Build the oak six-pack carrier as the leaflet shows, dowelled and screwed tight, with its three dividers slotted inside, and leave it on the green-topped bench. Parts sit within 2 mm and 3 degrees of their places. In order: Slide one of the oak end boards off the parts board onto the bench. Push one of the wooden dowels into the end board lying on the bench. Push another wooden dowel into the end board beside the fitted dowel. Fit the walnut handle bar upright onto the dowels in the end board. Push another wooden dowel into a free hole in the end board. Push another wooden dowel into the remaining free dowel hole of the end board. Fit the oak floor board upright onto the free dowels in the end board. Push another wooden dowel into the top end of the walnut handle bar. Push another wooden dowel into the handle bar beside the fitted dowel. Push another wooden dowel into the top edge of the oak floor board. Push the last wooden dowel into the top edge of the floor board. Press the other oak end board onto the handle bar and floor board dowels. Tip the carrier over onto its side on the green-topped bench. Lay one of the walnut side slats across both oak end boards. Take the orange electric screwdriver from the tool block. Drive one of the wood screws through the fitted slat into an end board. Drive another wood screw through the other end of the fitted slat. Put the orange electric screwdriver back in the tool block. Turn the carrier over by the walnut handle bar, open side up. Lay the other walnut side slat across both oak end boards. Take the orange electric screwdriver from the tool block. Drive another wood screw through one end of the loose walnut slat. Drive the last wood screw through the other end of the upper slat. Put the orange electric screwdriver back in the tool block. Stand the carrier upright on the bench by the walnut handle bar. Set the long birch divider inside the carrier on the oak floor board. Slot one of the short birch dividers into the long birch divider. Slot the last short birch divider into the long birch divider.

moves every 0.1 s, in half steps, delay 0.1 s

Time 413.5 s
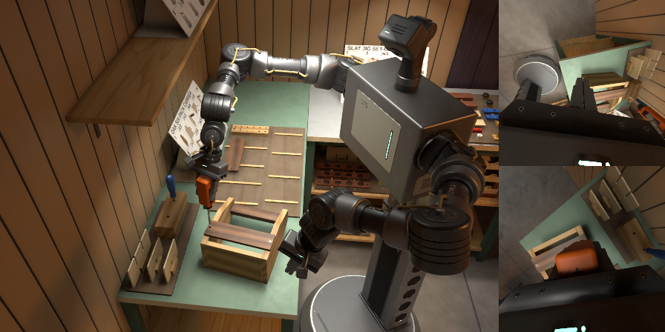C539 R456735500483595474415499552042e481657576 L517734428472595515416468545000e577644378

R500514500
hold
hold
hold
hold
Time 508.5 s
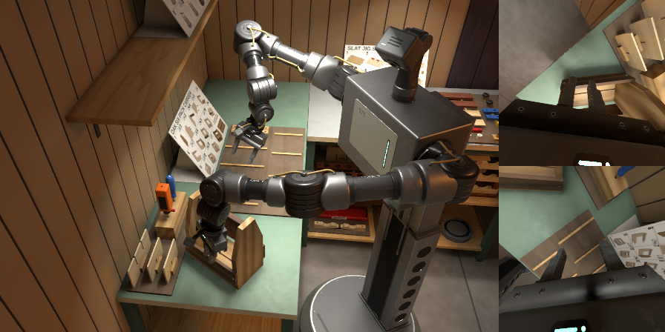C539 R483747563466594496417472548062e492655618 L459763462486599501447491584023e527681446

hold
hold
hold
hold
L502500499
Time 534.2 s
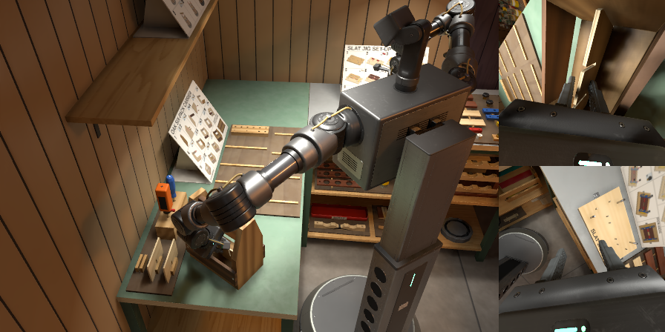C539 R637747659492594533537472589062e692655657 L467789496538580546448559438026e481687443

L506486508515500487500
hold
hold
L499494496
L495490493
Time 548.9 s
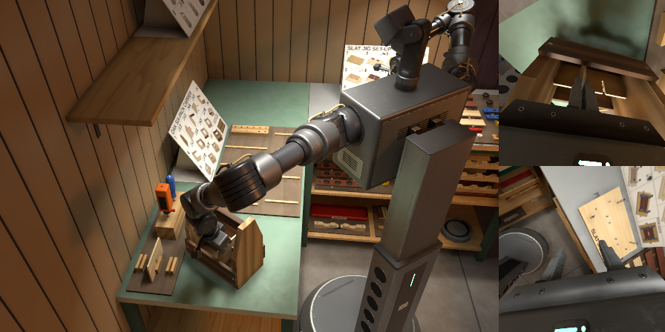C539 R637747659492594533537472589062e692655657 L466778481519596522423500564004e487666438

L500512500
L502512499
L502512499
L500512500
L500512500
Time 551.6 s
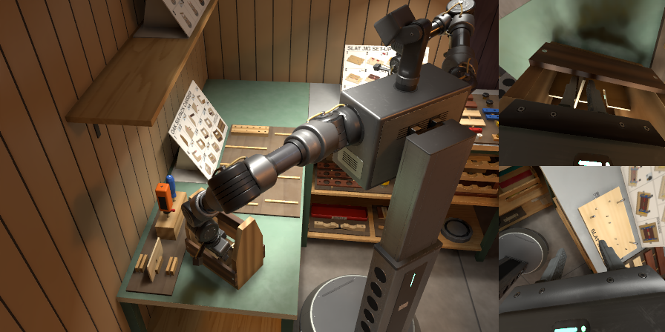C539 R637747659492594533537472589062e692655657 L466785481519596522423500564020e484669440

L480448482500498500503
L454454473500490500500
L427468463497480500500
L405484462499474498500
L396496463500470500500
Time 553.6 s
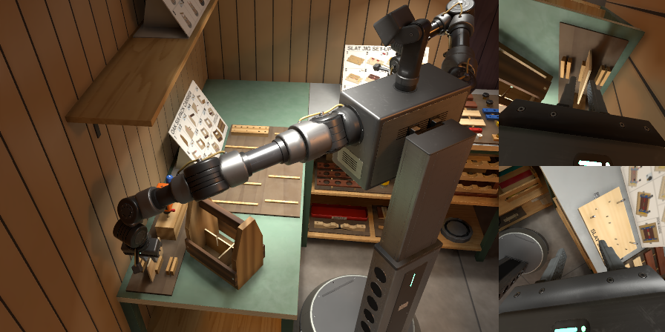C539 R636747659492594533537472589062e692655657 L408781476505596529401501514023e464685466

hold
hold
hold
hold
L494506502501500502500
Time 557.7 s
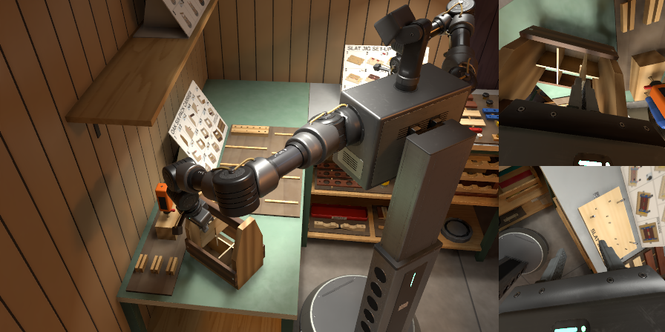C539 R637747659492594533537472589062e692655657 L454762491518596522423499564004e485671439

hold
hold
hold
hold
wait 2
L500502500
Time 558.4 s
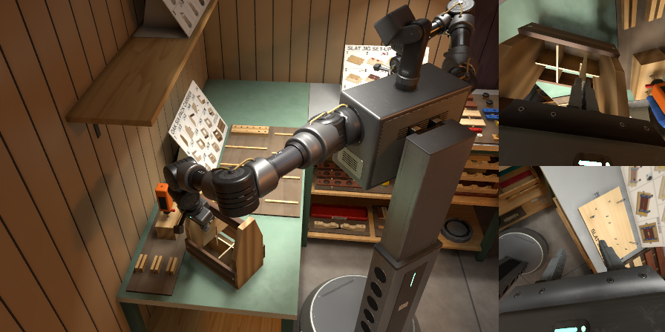C539 R637747659492594533537472589062e692655657 L454762492518596523423499564004e485671439

L502506499
L502510499499500498500
L502512499
L502512499
L500512500
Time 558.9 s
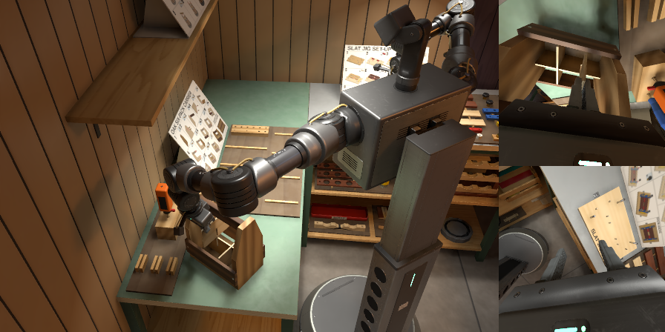C539 R637747659492594533537472589062e692655657 L454764491519596522423500564004e484671440

L500512500
L500512500e499508498
L500510500e498510501
L501510502
L502512499
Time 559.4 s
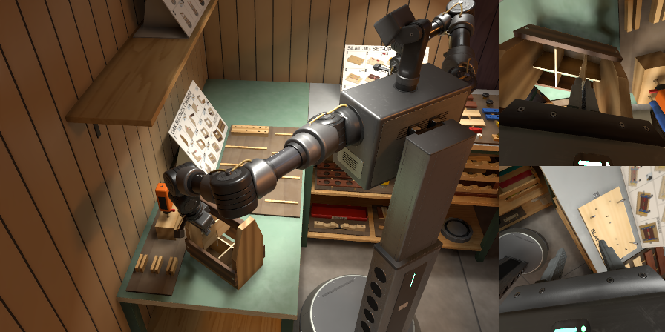C539 R637747659492594533537472589062e692655657 L454767491519596522423500564004e483673440

L500512500
L500512500
L500512500
L502512499
L500512500
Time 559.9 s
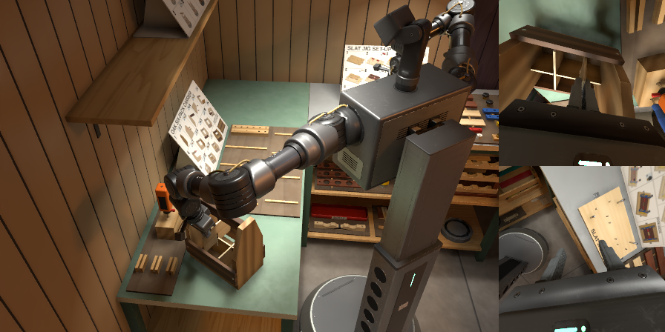C539 R637747659492594533537472589062e692655657 L454770491519596522423500564004e483673441

L500512500
L500512500
L500512500
L500512500
L500512500
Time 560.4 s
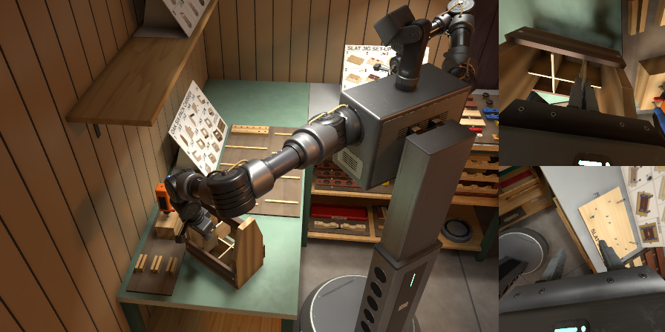C539 R637747659492594533537472589062e692655657 L454773491519596522423500564004e482674442

L502512499
L501510502
L501510502
L500512500
L502512499
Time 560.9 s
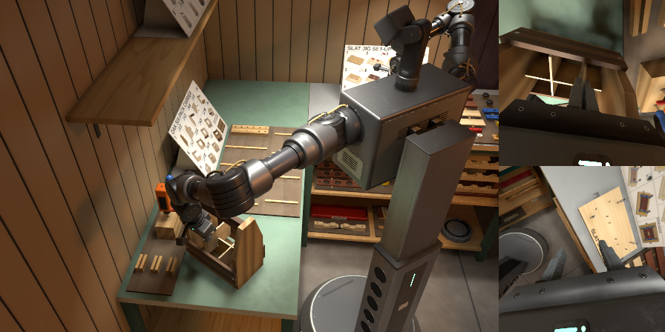C539 R637747659492594533537472589062e692655657 L454776491519596522423500564004e481675443

L500512500
L500512500
L500512500
L500512500
L500512500
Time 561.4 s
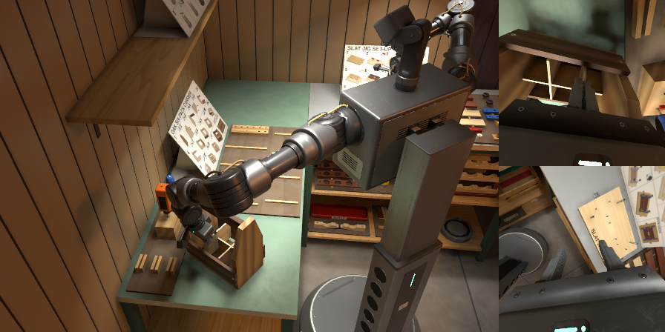C539 R637747659492594533537472589062e692655657 L454779491519596522423500564004e480676444

L500512500
L502512499
L500510500
L500512500
L500512500
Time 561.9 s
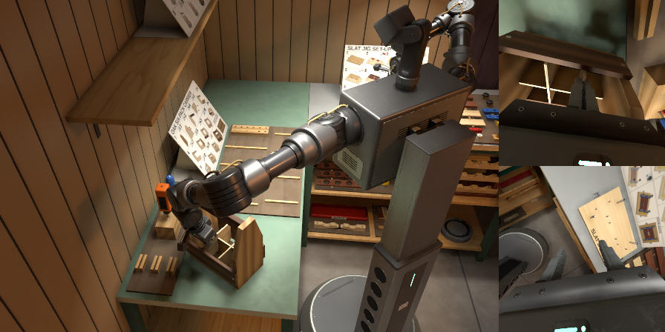C539 R637747659492594533537472589062e692655657 L454782492519596522423500564004e479676445

L500512500
L500510500
L500512500
L502512499
L500512500
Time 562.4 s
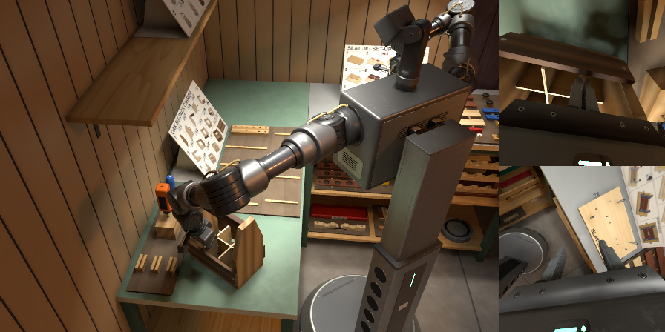C539 R637747659492594533537472589062e692655657 L454785491519596522423500564004e478677446

L500510500
hold
hold
L500502500500500500516
L500500500
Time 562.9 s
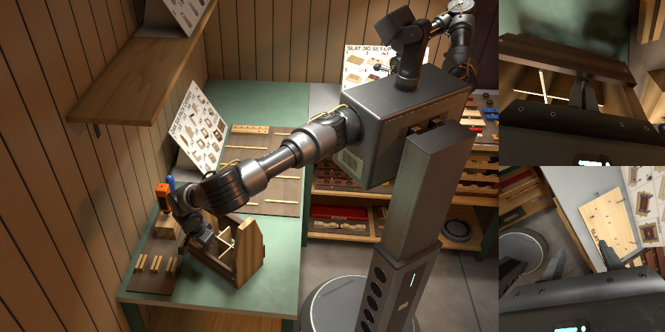C539 R637747659492594533537472589062e692655657 L454786491519596523423500564007e477677446

hold
hold
hold
L500498500
L498488497e508504490
L495474493e513498484
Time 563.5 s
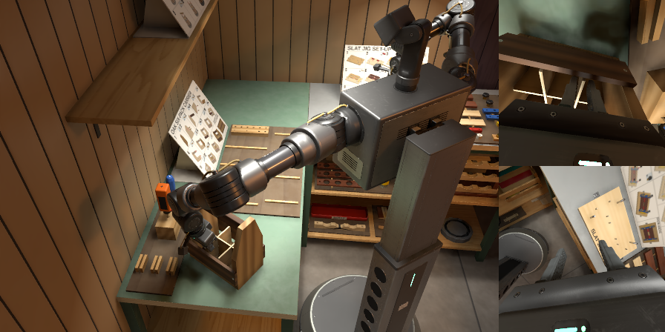C539 R637747659492594533537472589062e692655657 L454786492519596522423500564020e478678446

L492458489
L488450484
L480446472
L472448461
L465452447
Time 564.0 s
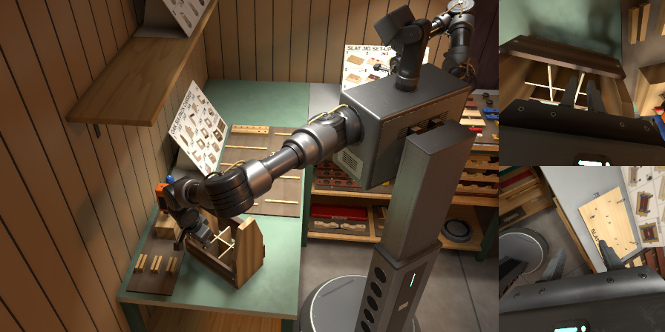C539 R637747659492594533537472589062e692655657 L451775487519596522423500564020e482674442

L458458437
L454460432
L453462430
L457462432
L459464436
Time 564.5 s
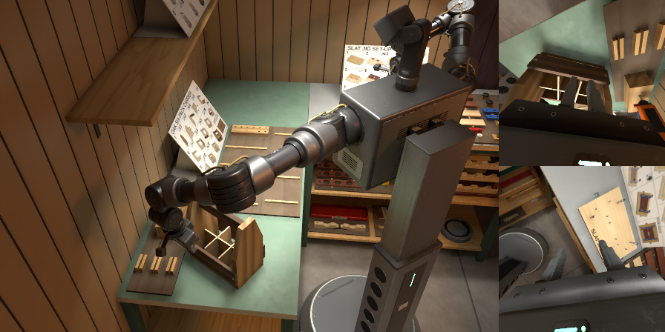C539 R637747659492594533537472589062e692655657 L441765472519596523423500564020e482669443

L467472450
L475480464
L487490482e493502507
Le498504501
hold
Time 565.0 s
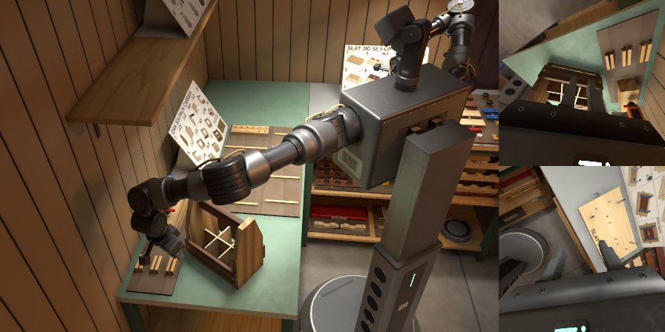C539 R637747659492594533537472589062e692655657 L435760462519596523423500564020e479668445

hold
hold
hold
hold
hold
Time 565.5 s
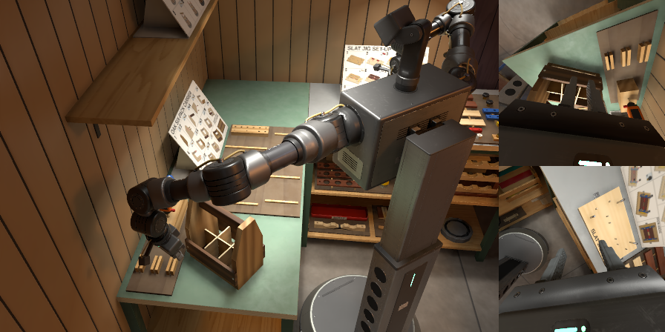C539 R637747659492594533537472589062e692655657 L435760462519596522423500564020e479668445

hold
hold
hold
hold
hold
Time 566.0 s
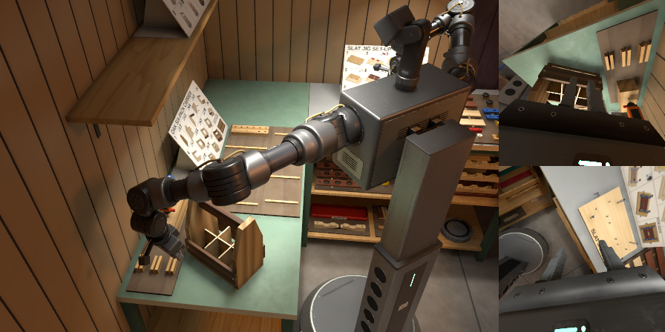C539 R637747659492594533537472589062e692655657 L435760462519596522423500564020e479668445

done
